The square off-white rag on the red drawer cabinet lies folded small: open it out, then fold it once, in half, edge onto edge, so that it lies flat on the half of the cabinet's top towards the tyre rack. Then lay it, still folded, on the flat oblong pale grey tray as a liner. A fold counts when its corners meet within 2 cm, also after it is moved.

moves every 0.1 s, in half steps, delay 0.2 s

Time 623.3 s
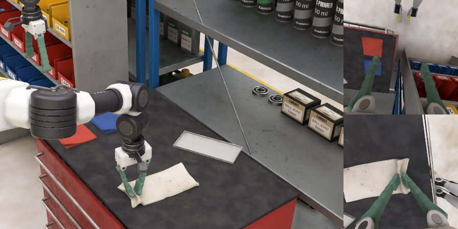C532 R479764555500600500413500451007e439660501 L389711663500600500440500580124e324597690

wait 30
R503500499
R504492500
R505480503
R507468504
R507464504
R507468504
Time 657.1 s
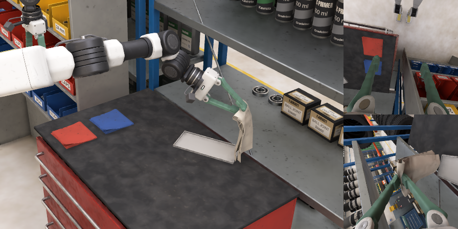C532 R565717600585545473457589513003e448660571 L389711663500600500440500580124e324597691

R506498497
R501498498499500497500
R500500500
hold
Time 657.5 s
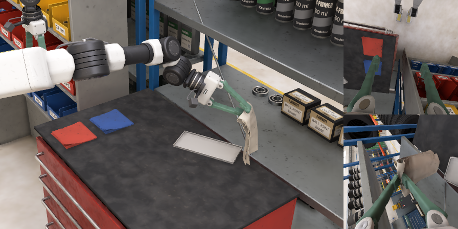C532 R567717599587541473461591513003e449660570 L389711663500600500440500580124e324597691

hold
hold
hold
hold
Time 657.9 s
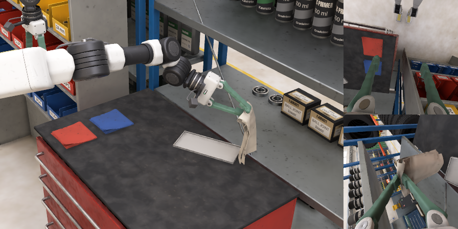C532 R567717599587540473462591512003e449661571 L389711663500600500440500580124e324597691

hold
hold
hold
hold
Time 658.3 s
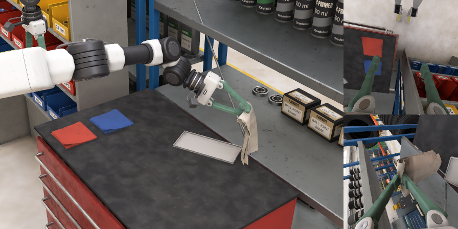C532 R567717599587540473462591512003e449661571 L389711663500600500440500580124e324597691

hold
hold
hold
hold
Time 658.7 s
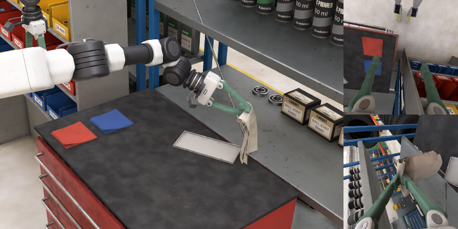C532 R567717599587540473462591512003e449661571 L389711663500600500440500580124e324597691

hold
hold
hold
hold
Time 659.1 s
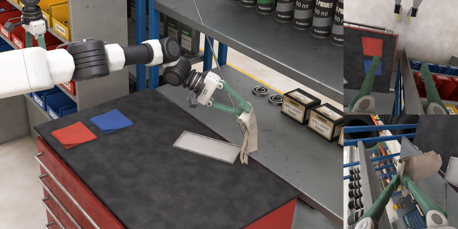C532 R567717599587540473462591512003e449661571 L389711663500600500440500580124e324597691

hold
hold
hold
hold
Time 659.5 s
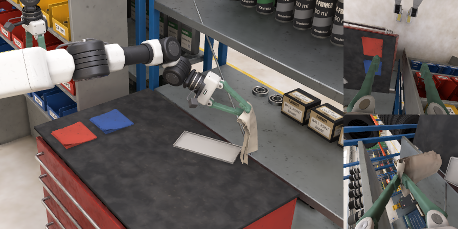C532 R567717599587540473462591512003e449661571 L389711663500600500440500580124e324597691

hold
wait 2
R497508501501500503500
R494514503500498504500
R487522507502498508500
